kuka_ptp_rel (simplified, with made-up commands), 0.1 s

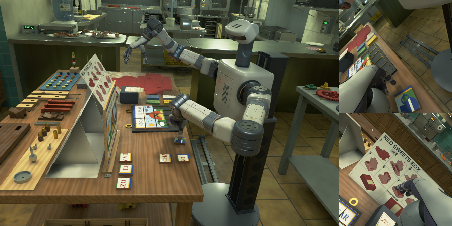R joints 97 62 -59 104 -102 97 -142, 534 -323 279, 0 0 -100, 100 0 0, 96, tips 15 -12 123, 21 106 124, 4 106 125, -13 107 122, -28 104 102. L joints 86 57 -88 123 114 -63 -48, 378 117 46, 1 -1 -100, 30 95 -1, 40, tips 15 -9 124, 15 -85 126, 7 -44 74, -10 -40 66, -21 -39 59. Torso joints 602. Base. Camera 718 1161 667, -24 -87 -43, -97 23 6

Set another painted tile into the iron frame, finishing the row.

R: PTP_REL {A1 0.04, A2 -0.04, A3 0.00, A4 0.05, A5 -0.01, A6 0.06, A7 0.07}
L: PTP_REL {A1 -0.01, A2 0.08, A3 0.01, A4 0.04, A5 0.02, A6 0.00, A7 -0.05}
